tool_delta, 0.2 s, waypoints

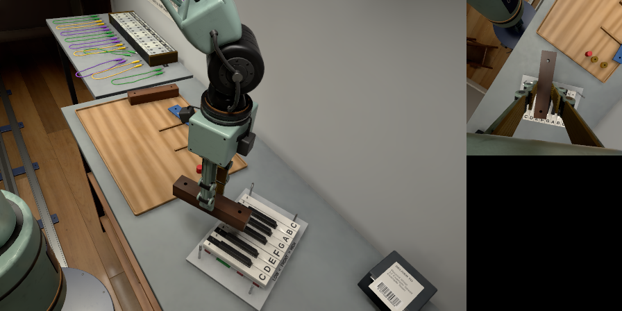R 27 560 458, -1 100 3, 46 -2 89, 38. Base. Camera 732, 9 69 72, 99 -13 0

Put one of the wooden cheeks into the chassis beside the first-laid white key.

R454460501502497508490 B500500500
